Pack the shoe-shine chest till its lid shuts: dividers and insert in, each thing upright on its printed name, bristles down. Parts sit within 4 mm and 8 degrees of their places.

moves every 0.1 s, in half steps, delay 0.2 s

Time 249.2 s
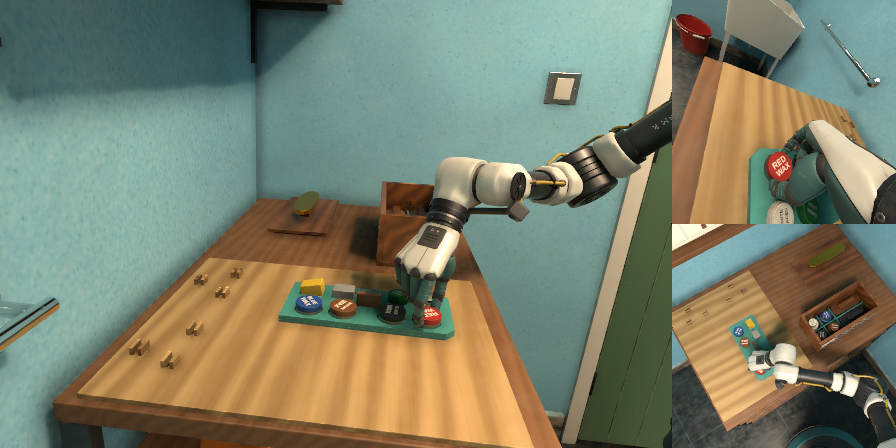C520 R540598410501600501437501422024t514519624i515572626m507545562r490542556l478542551e624552468

Rt501506499i501494499
Rt500499500i500499500
Rt500498500i500502500
Rt500496500i500504500
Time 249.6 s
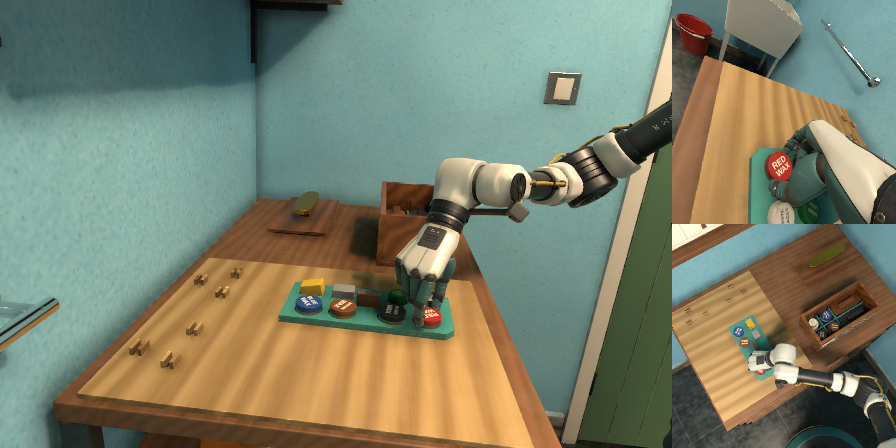C520 R540598410501600501437501422025t515518624i515572626m507545562r490542556l478542551e624552468

Rt500495500i500507500m500499503r500499502l500499501
R502498499t500497500m500499507r500499506l500499504
Rt501500500i500503500m500498507r500499505l500499503
Rm500500506l501499505
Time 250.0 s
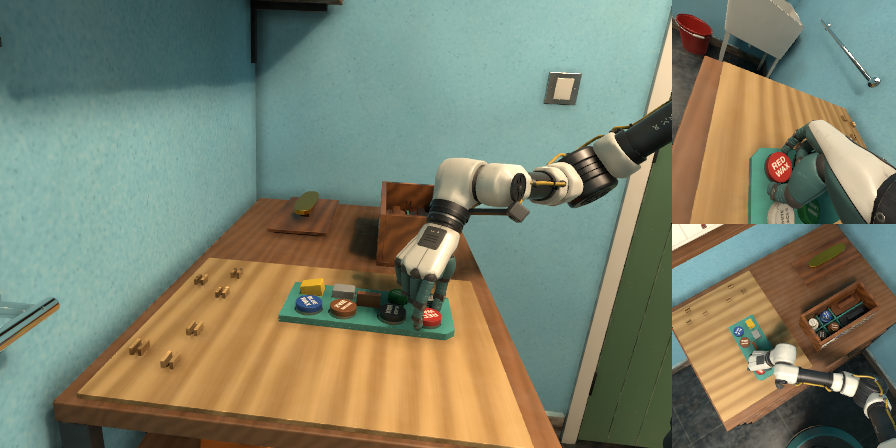C520 R540598410501600501437501422032t514513624i515578626m507544564r490541557l478541552e624552468

R502486499m500500505r500500502l500500503
R502470499t500501500r500500502l500500503
R501454494500494500500r500500502
R497444484500484500500m500500501r500500502
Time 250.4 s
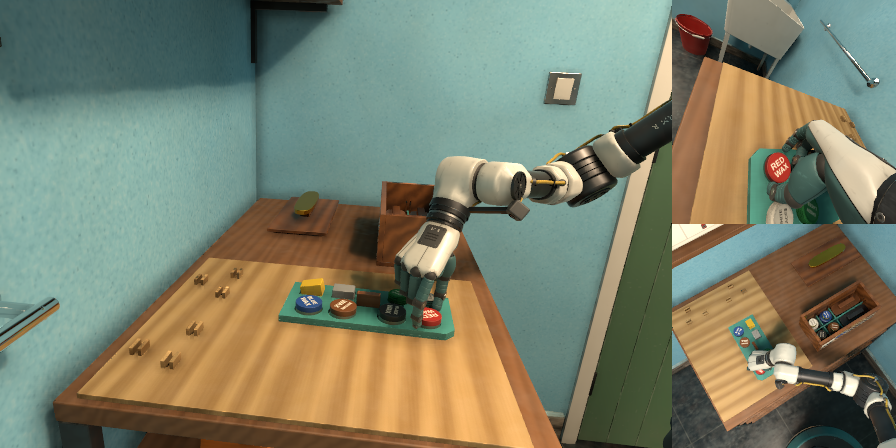C520 R540596410501600500437501422032t515514624i515579626m507543572r490541562l478540557e624551468

R494446477500478500500r500500502l501500501
R493456469500472500500r500500502
R492466468500470500500
R494472471500474500500l500499501
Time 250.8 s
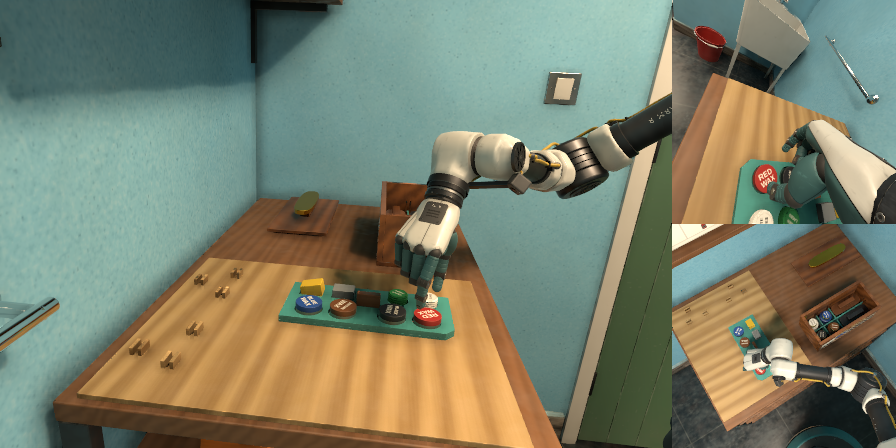C520 R539586407500600501447501415031t515515624i515579626m507543574r490541565l478540558e619548468

R496478480500480500500
R499482486500484500500
R501488492
R502494496500496500500
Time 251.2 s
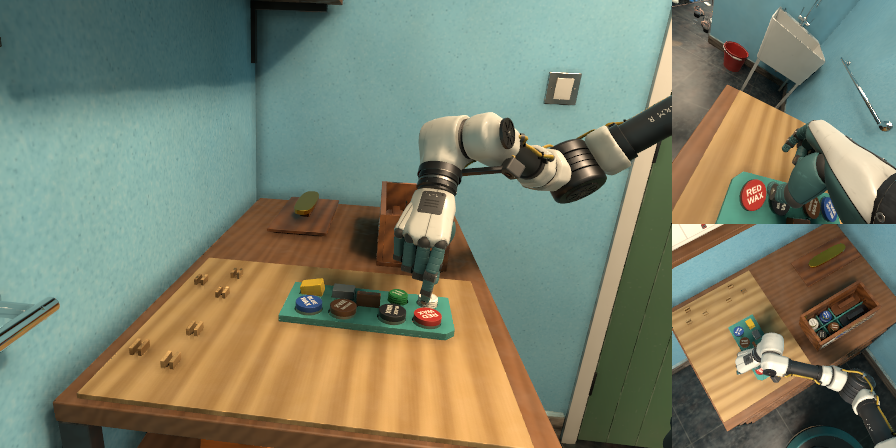C520 R537581401500600501464501407031t515515624i515579626m507543574r490541566l479539560e614548461

R502496499
hold
hold
B502497498
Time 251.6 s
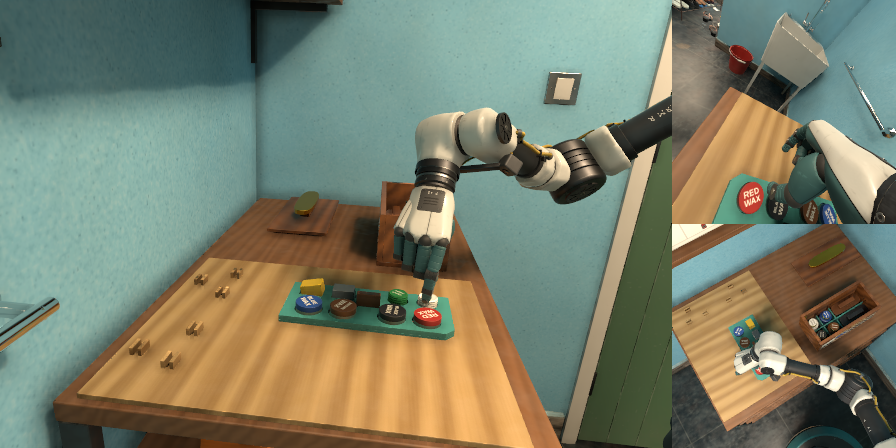C520 R537580401501600501467501406031t515515624i515579626m507543574r490541566l478539560e612548459

B508489493
B516477487
B523465481
B528457477
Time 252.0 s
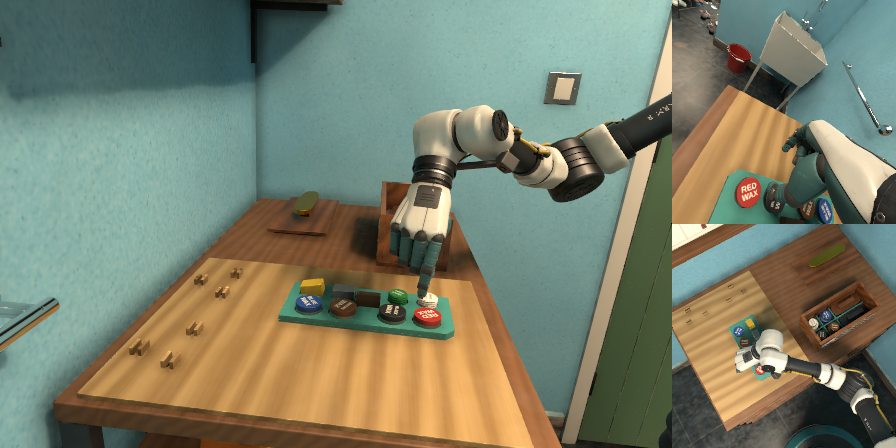C520 R535579404500600501465501406031t515515624i515579626m507543574r490541566l478539560e610548460

B531452474
B531452473
B529455475
B525462479
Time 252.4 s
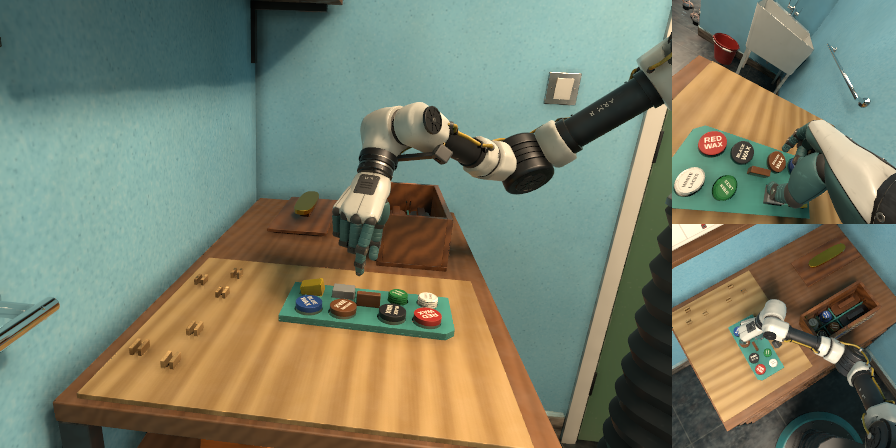C520 R513581424501600501458501409031t515515624i515579626m507543574r490541566l478539560e595547473

B519472484
B511484491
hold
hold
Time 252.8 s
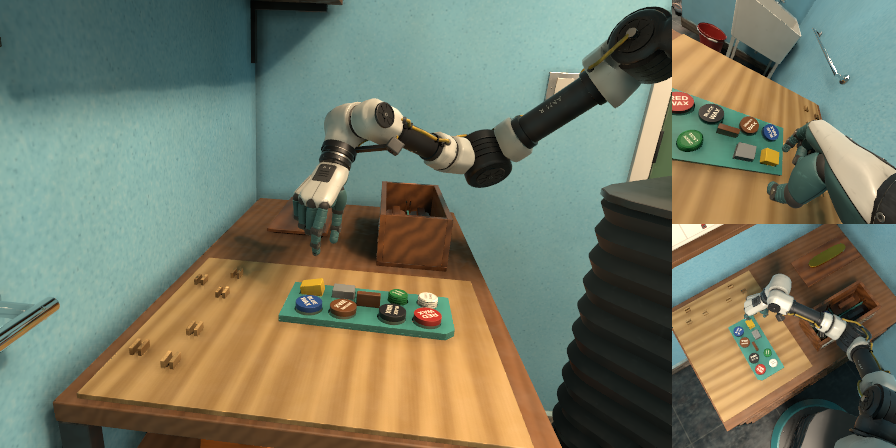C520 R498581441501600500453501412031t515515624i515579626m507543574r490541566l478539560e582548487

hold
hold
hold
hold
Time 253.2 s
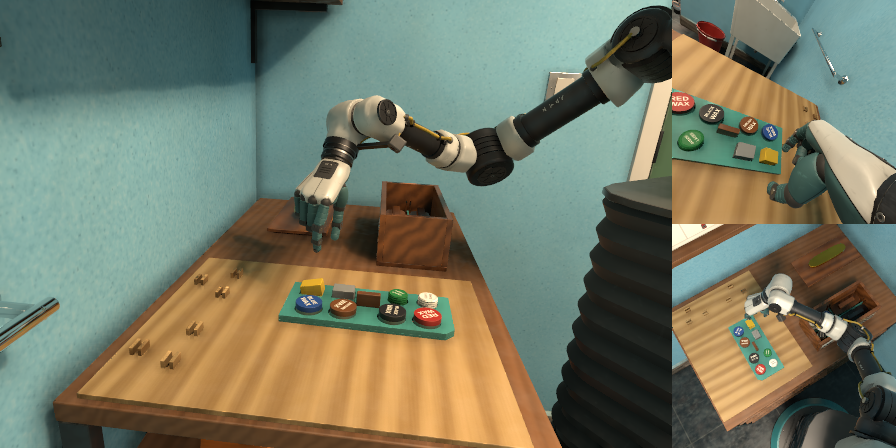C520 R499580441500600501453501412031t515515624i515579626m507543574r490541566l478539560e581548488

hold
hold
hold
hold
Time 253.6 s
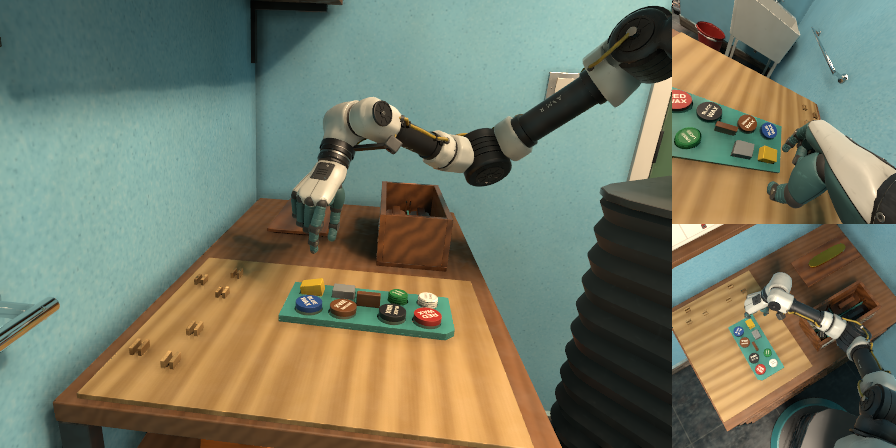C520 R498580441501600501453501412031t515515624i515579626m507543574r490541566l478539560e581548488

R499496496500494500500t500501500i500498500
R494498489500488500500t500506499i500494499m500500499r500500499l500500499
R492498481500482500500t500505500i500495500m500501500r500500501l501500500
R490496475500476500500i500496500r499500500
